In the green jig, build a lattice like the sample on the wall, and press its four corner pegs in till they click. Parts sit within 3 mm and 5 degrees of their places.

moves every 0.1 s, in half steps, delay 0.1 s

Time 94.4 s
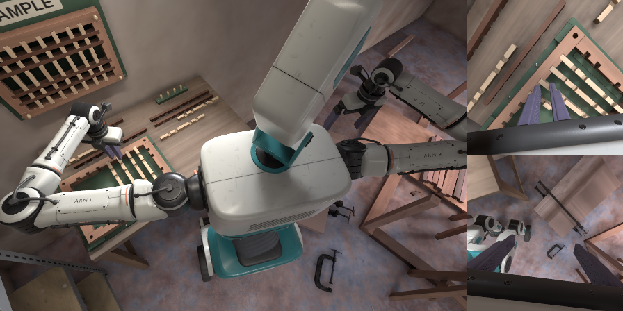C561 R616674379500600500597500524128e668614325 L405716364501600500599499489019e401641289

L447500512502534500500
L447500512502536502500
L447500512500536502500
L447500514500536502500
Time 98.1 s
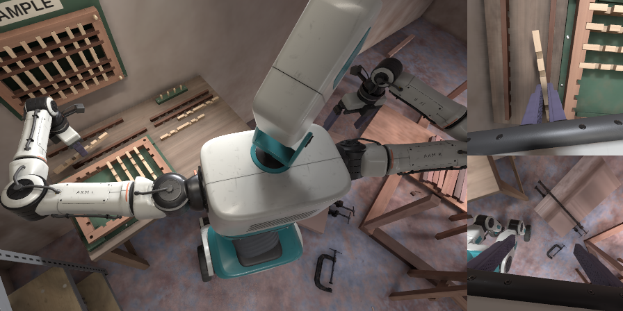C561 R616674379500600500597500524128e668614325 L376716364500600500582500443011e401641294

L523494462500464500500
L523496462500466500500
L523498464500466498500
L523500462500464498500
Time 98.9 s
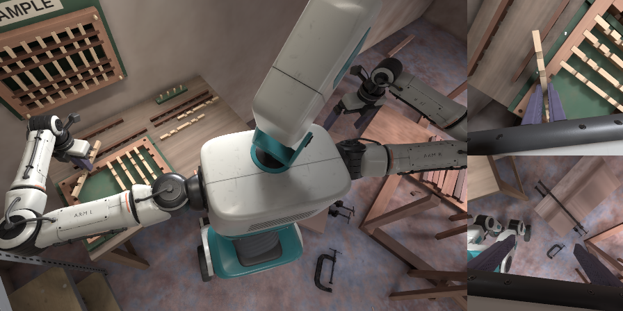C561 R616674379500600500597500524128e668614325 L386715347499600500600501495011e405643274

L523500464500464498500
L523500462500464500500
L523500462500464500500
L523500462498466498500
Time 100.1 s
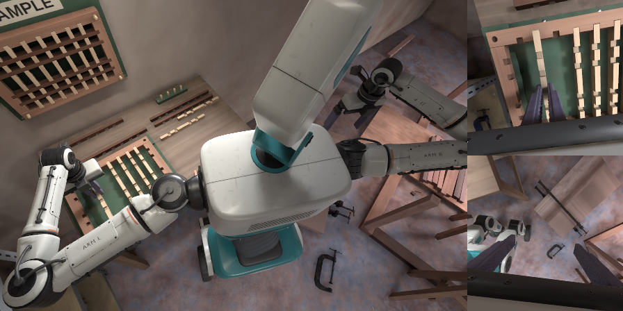C561 R616674379500600500597500524128e668614325 L399719325500600500579500562011e416646253

hold
hold
L500504502
L500508502
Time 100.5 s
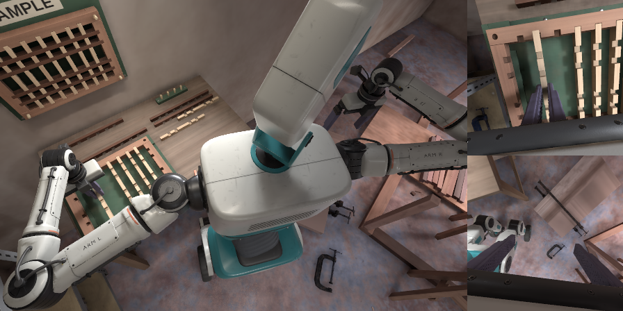C561 R616674379500600500597500524128e668614325 L399720326500600500578500562011e416646253

L500510500
L500512500
L500516500502502500500
L500518500
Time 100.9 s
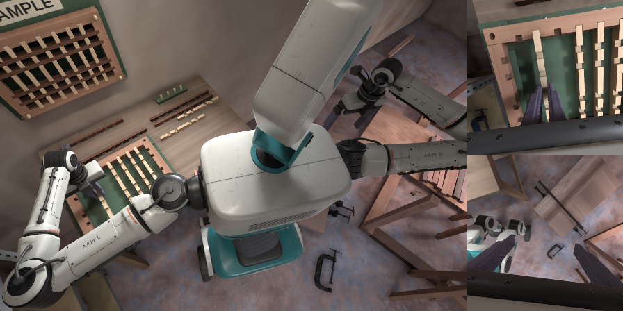C561 R616674379500600500597500524128e668614325 L399723326500600500579500562011e416645253

L500520500
L500520500
L500512500
hold
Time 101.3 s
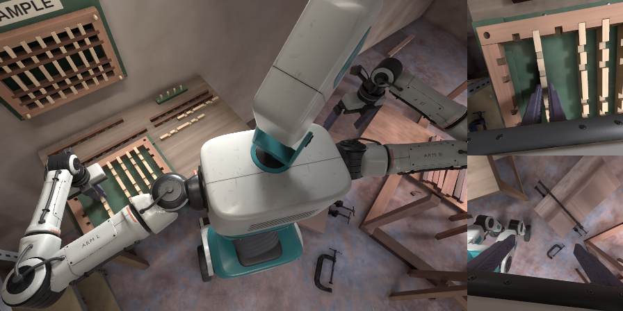C561 R616674379500600500597500524128e668614325 L399726326500600500579500562011e416645253

hold
L500504500500500498510
hold
hold
hold
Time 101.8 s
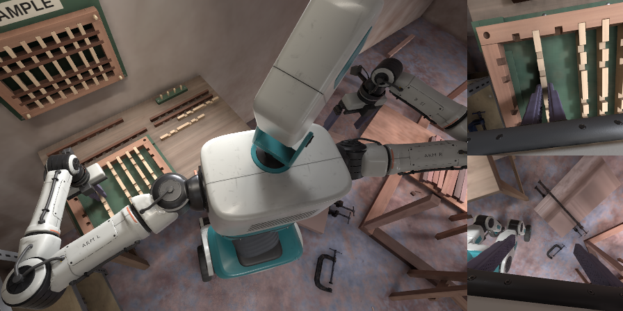C561 R616674379500600500597500524128e668614325 L399726326500600501579499562011e416645253

hold
hold
L502486500e502506498
L502462502e504510494
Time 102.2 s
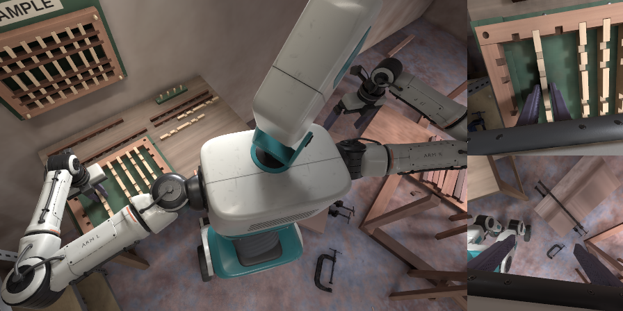C561 R616674379500600500597500524128e668614325 L399726326501600500579499562021e416646253

L513454517500510500500
L533462543500524500500
L547474562500534500500
L551488568500536500500
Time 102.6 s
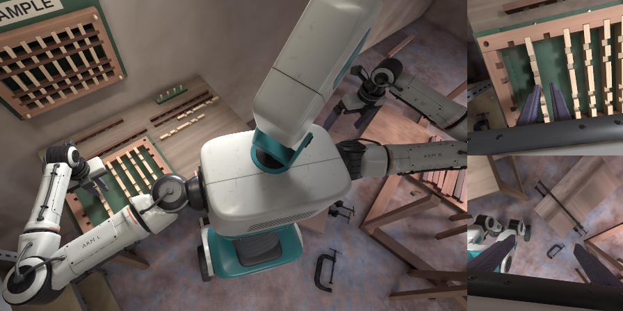C561 R616674379500600500597500524128e668614325 L404717332501600501586499552021e412645259

L553496568500536500500
L555500569500536500500
L555500569500536500500
L553500568500536500500
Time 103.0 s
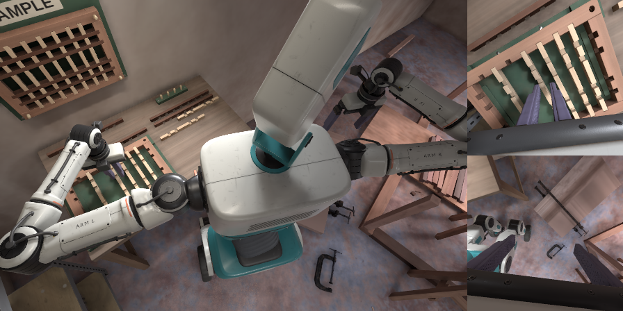C561 R616674379500600500597500524128e668614325 L416716347500600500597500526021e404642275

L553500568502536500500
L553500568502534498500
L553500568500534498500
L553500568500536500500e497486592
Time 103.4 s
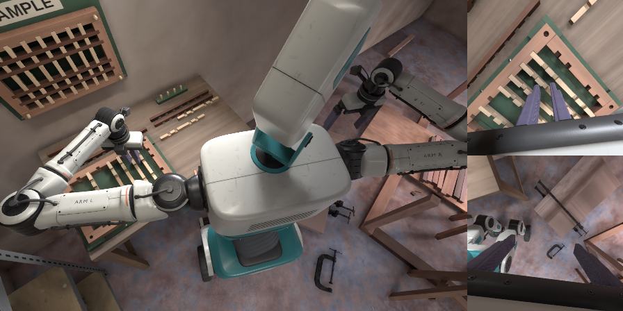C561 R616674379500600500597500524128e668614325 L428716362500600500600500498021e401640296

L553498568502536500500e503484591
L553498568502536500500e509488591
L553500568502536500500e515488589
L553500568500534500500e521490590
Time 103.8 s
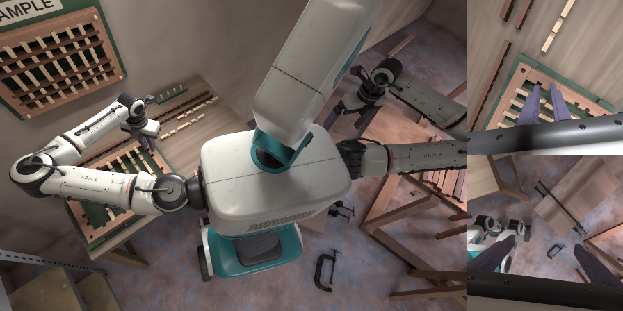C561 R616674379500600500597500524128e668614325 L440716378500600500596500470021e402637317

L553500568500534500500
L555500569502536498500
L553500568502536498500
L553500568502536500500
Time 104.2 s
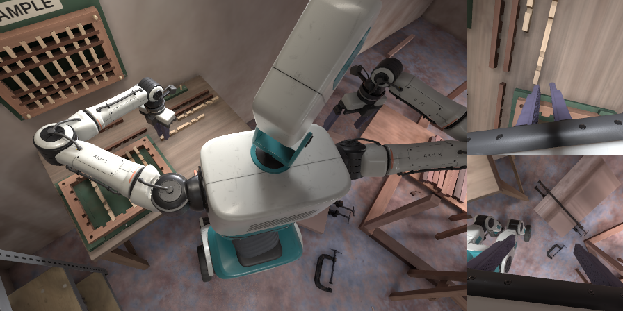C561 R616674379500600500597500524128e668614325 L452716393500600500584500446021e409637336

L553504568502536500500
L551512566502534500500
L542522553502528500500
L524534530500518500500e526512532
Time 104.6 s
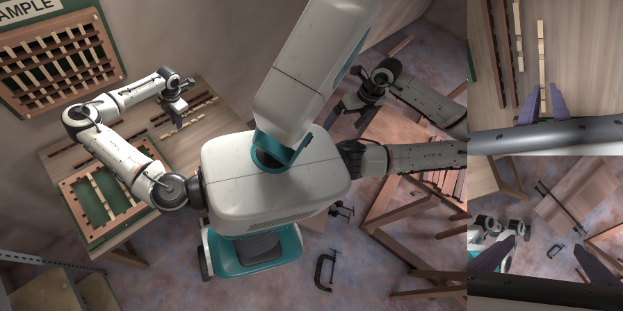C561 R616674379500600500597500524128e668614325 L464718408500600500566500425021e419639350

L509530513502508500500e511508511
L502514504e502502502
hold
hold
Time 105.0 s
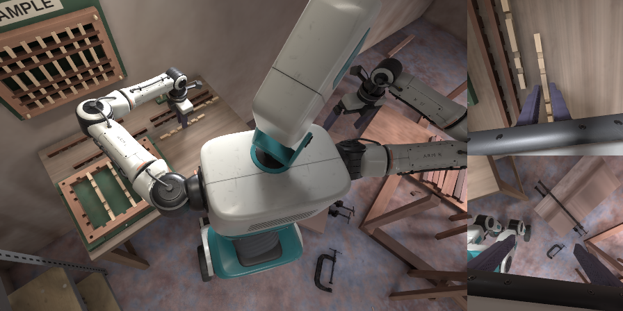C561 R616674379500600500597500524128e668614325 L466723411500600500562500421021e421639352

hold
L500510500
L500520500
L500530500
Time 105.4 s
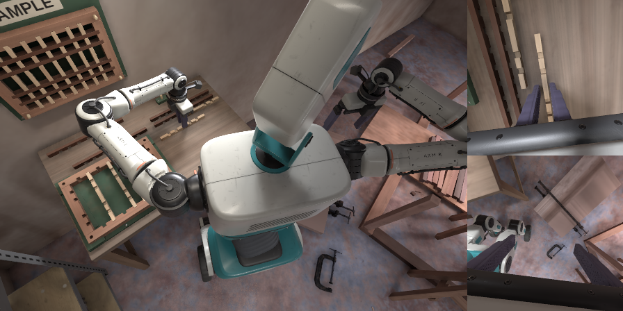C561 R616674379500600500597500524128e668614325 L466724411500600500562500421021e421641352

L500534500
L500524498
hold
hold
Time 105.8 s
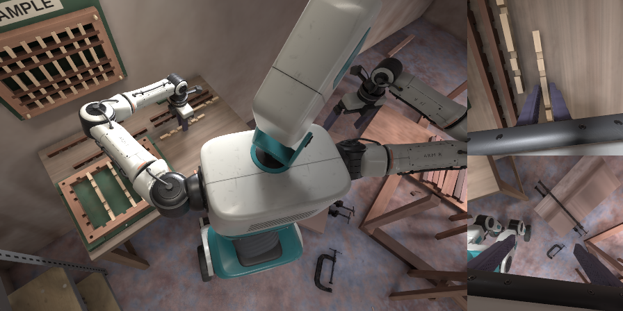C561 R616674379500600500597500524128e668614325 L466730410500600500562500421021e421643353

L500500500500500500479
hold
hold
hold
hold
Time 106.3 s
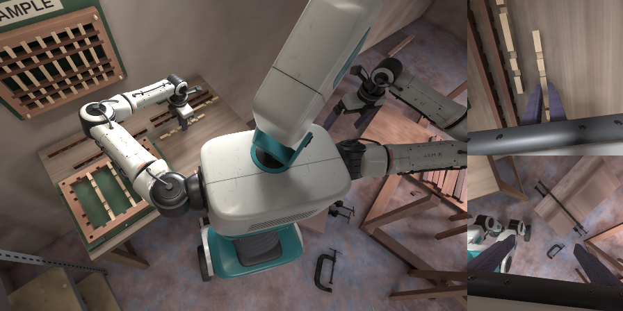C561 R616674379500600500597500524128e668614325 L466730410500600500562500421011e421643353

hold
L500496500
L500474500
L496450498500498500500
L483440481500488500500
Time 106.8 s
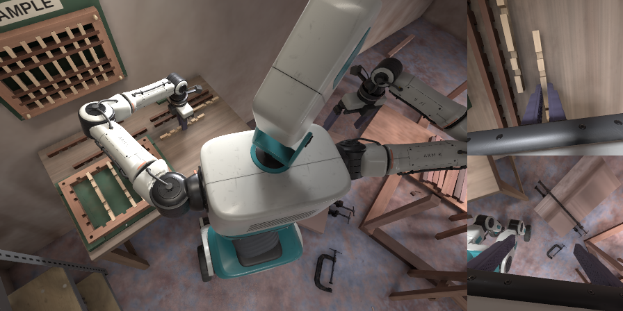C561 R616674379500600500597500524128e668614325 L466726410500600501562500422011e421641352

L465442457498474500500
L453460440498468500500e457476440
L445482431498466500500e454486428
L442496427498464500500e452496416
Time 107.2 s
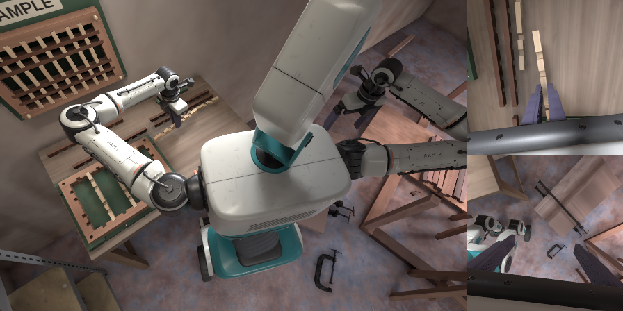C561 R616674379500600500597500524128e668614325 L458715400500600501576501435011e411636339

L440500425498464500500e460502417
L440500427498464500500e463504409
L440500427498464500500e471508409
L442500425498464500500e477510406
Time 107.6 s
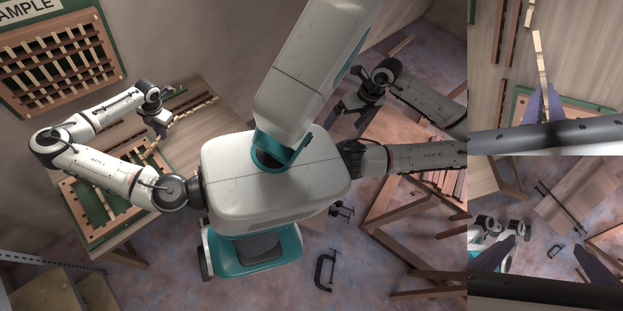C561 R616674379500600500597500524128e668614325 L444715384500600501591500459011e403637318

L442500427500464500500e484510400
L440500427500464500500e494510403
L440500425498464500500
L442500427498464500500
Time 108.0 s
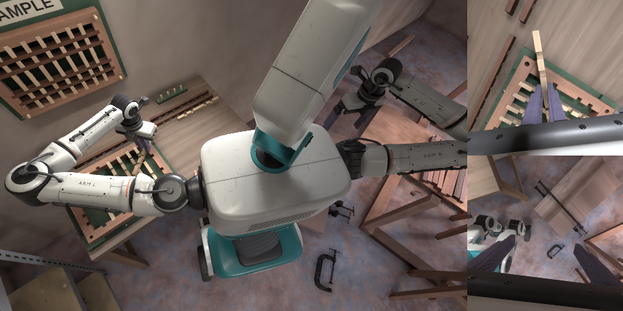C561 R616674379500600500597500524128e668614325 L431715367501600501599499486011e401640295

L442500427498464502500
L440500425498466502500
L440500427498464500500
L442500427498464500500
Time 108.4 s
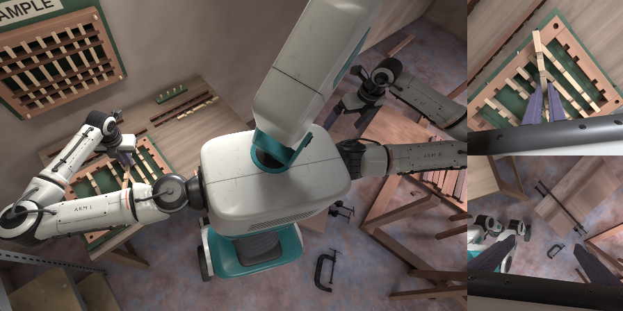C561 R616674379500600500597500524128e668614325 L417715351500600501599499514011e405643274

L442500427500464502500e534514424
L440500425500464502500e538516429
L440500425498464500500e537516439
L442504427498466500500e536512447
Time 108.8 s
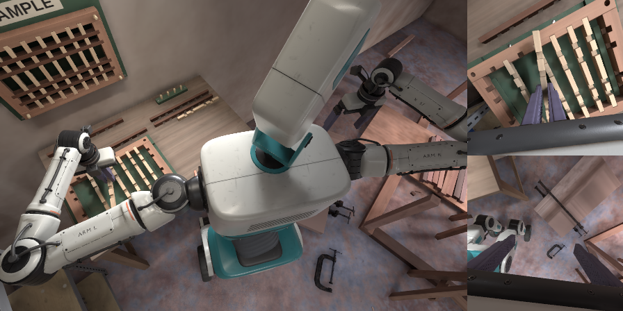C561 R616674379500600500597500524128e668614325 L404715334500600500591500542011e413646258

L445510431500466500500e536510453
L458516449500474502500
L474522468498484502500
L487516485
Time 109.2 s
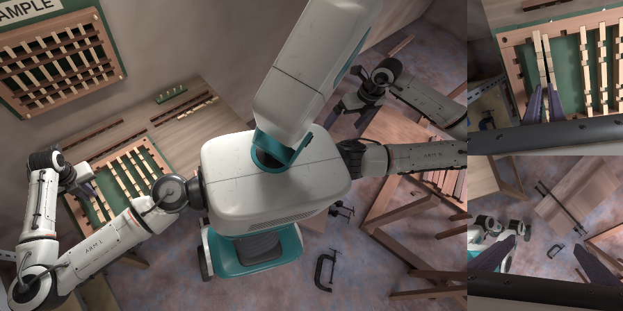C561 R616674378500600500597500524128e668614325 L393718321500600500580499560011e419647250

L496504496500498500500
hold
hold
hold
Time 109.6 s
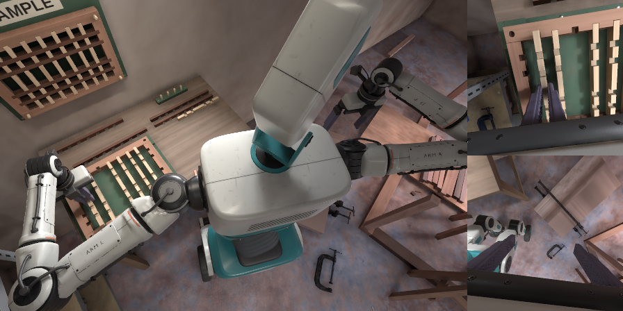C561 R616674379500600500597500524128e668614325 L392719320500600500578500562011e419647250

hold
L500504502
L500508502
L500512500
L500514500
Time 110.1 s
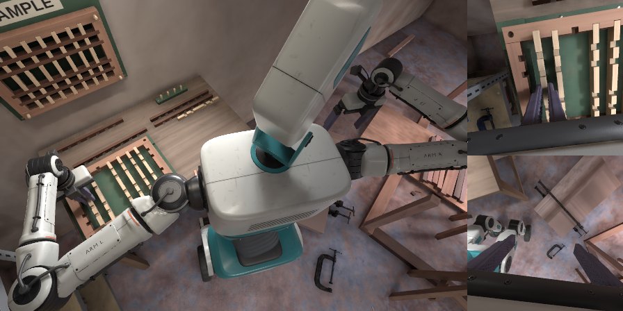C561 R616674379500600500597500524128e668614325 L392721320500600500578500562011e419647250

L500516500
L500518500
L500520500
L500520500
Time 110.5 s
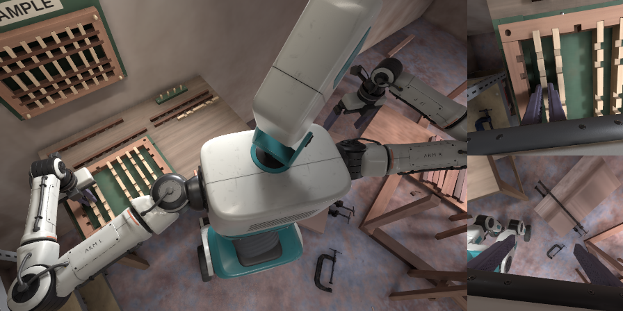C561 R616674379500600500597500524128e668614325 L392725320500600500578500562011e418647251

hold
L500504500
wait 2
L500504500500500500510
L500504500500500500509
hold
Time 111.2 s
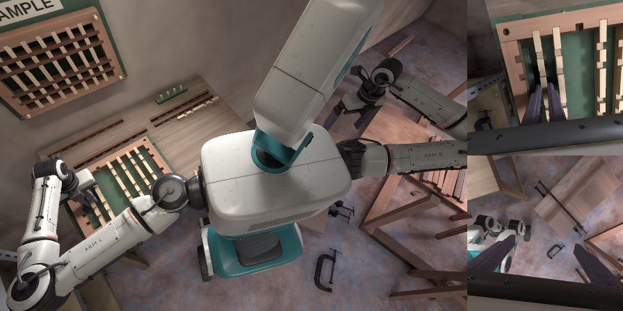C561 R616674379500600500597500524128e668614325 L392726320500600500578500562011e418647251

hold
hold
hold
L500486500
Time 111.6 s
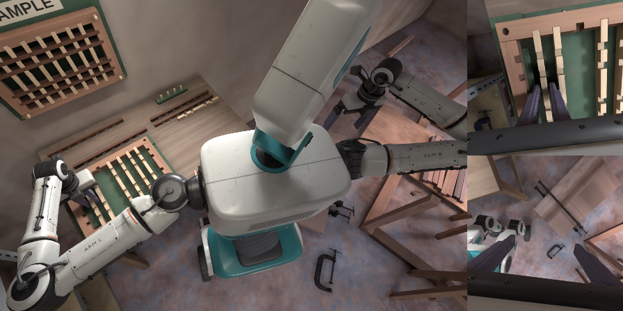C561 R616674379500600500597500524128e668614325 L392727320500600500578500562020e418647251

L502462502e504506494
L516454521500508500500
L538460553500522500500
L554474574500532500500
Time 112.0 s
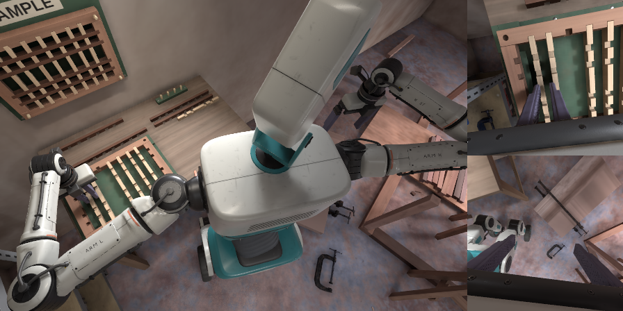C561 R616674378500600500597500524128e668614325 L396718326500600501583500556020e416647253

L560488583500534500500
L563496585500532500500
L563500585500532498500
L563502585500534498500
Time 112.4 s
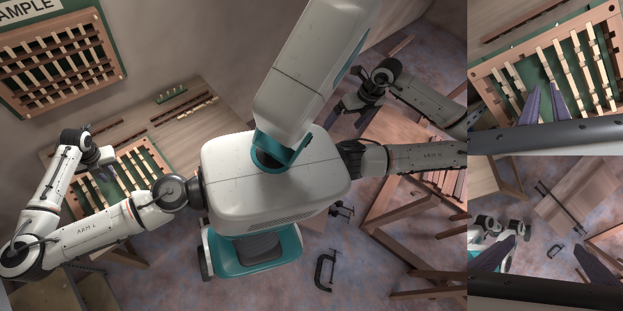C561 R616674379500600500597500524128e668614325 L410716345500600500595500533020e406644270

L563500585500534500500
L563500585502534500500
L561500587502532498500
Re500500502 L562500585502532498500e492480608
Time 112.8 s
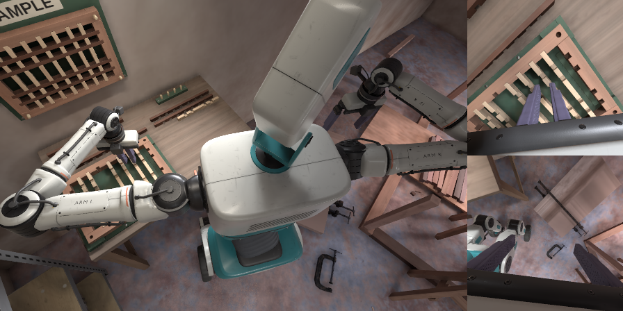C561 R616674379500600500597500524128e668614325 L424716364500600500600500507020e401641293

L563500585500534498500
L561498587502534500500
L563500585502532500500
L562500585502532500500
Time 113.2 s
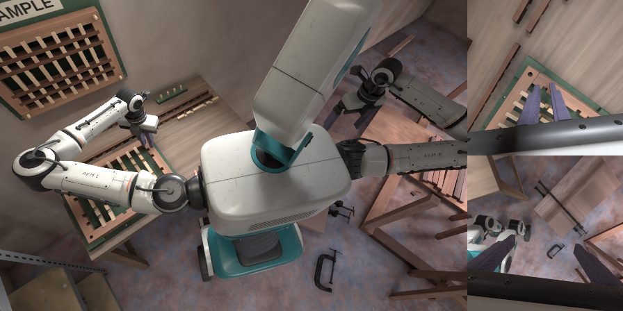C561 R616674379500600500597500524128e668614325 L439716383500600500598500481020e403637318

L562500585502534500500
L563500585502534498500
L562500585500532498500e547492590
L562500585500532500500
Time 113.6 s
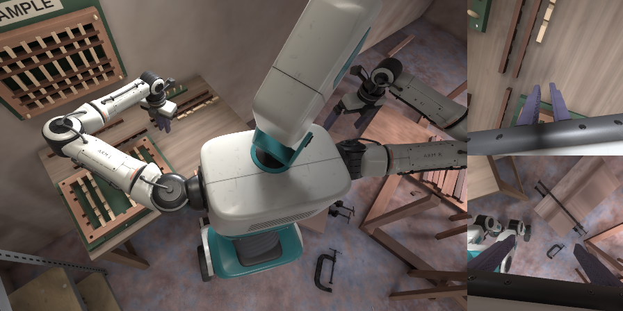C561 R616674379500600500597500524128e668615325 L453717402501600499590499457020e412636340

L561498587502534500500
L562500585502534500500
L562500585502532500500
L562504585502532500500
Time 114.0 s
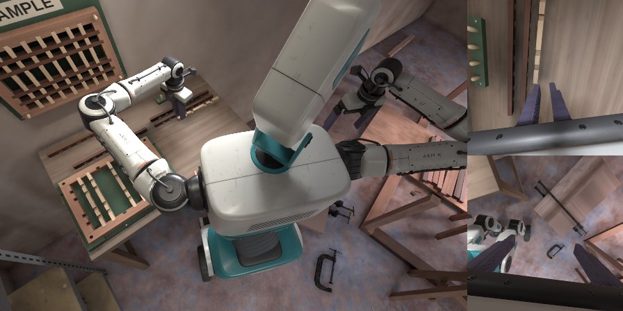C561 R616674379500600500597500524128e668615325 L467716421500600499576499435020e428637359

L560512581502532500500
L545524564504526500500
L523534536504514500500e540514523
L507530517502506500500
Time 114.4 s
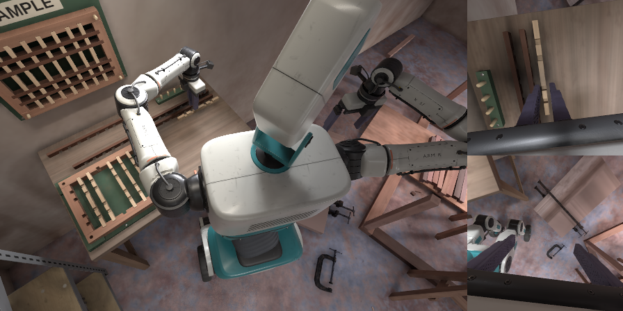C561 R616674379500600500597500524128e668614325 L477721435500600499562499422020e443641369

hold
L498504500
L498500500
hold
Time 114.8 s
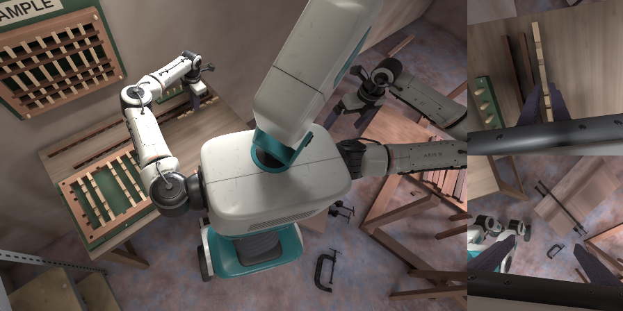C561 R616674379500600500597500524128e668614325 L477723435500600500561500421020e444642369

L500504500
L500512500
L500522500
L500534500
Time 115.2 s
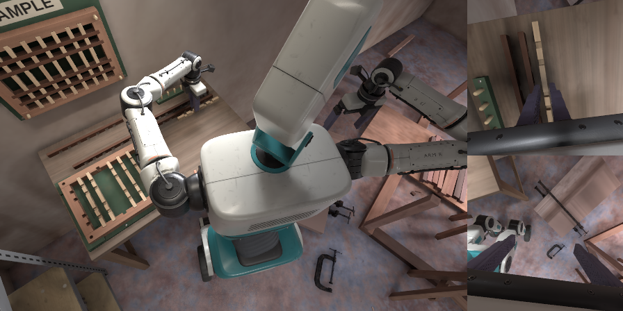C561 R616674379500600500597500524128e668614325 L477726435500600500562500421020e444644369

L500530498
L500514500
hold
hold
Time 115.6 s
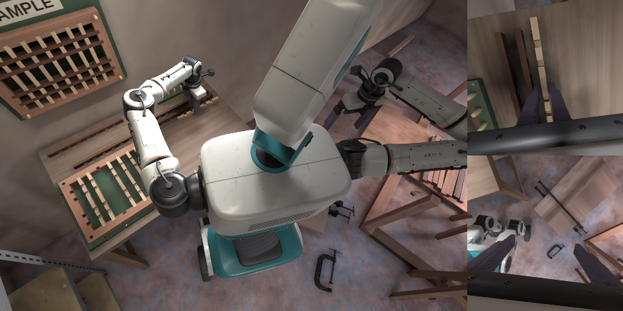C561 R616674379500600500597500524128e668614325 L477730435500600500561500421020e445646369

L500500500500500500480
hold
hold
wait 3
L500486500
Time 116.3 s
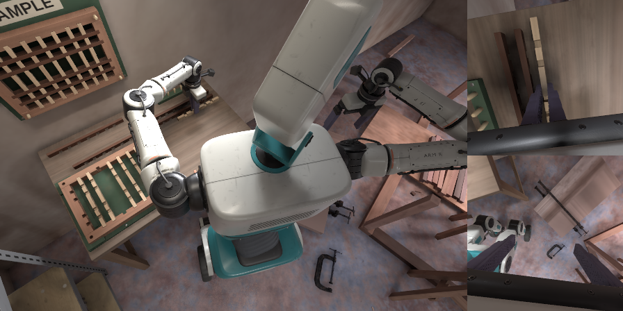C561 R616674379500600500597500524128e668614325 L477730435500600500561500421011e445646369

L500462500
L493442485502492500500
L477436460500480500500
L461450439498472500500e431460454
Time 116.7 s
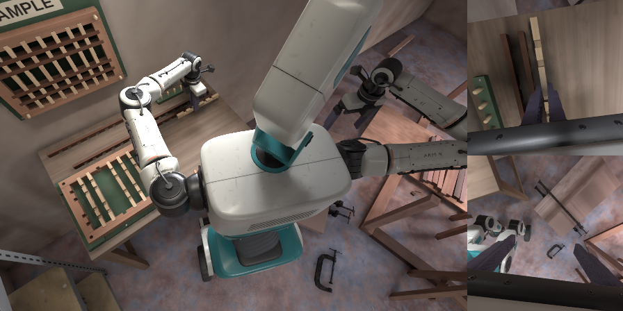C561 R616674379500600500597500524128e668614325 L476721433500600501565501424011e438640366

L450474422498466500500
L447492414498464500500
L445498411498464498500
L445500409496462498500
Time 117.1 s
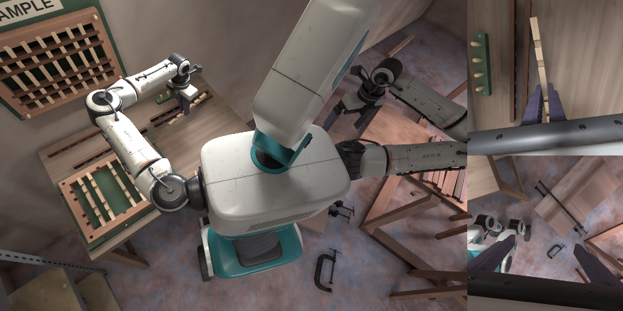C561 R616674379500600500597500524128e668615325 L465715416500600502582501443011e421636351

L445502409496462500500
L445502411498464500500e448494420
L445500411498464500500
L445500409498464500500
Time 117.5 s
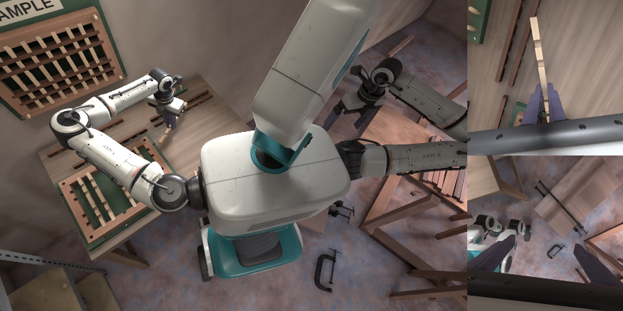C561 R616674379500600500597500524128e668614325 L453715396500600501595500469011e408635332

L445502411498464500500
L445500413498464500500
L445500411498464500500
L445500411498464500500
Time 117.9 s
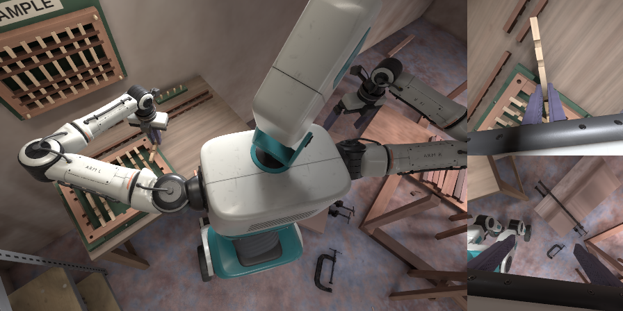C561 R616674379500600500597500524128e668614325 L440715376500600501600500497011e401638309

L445500413498464500500
L447500414498464500500
L447500412498464500500
L445502411498464502500
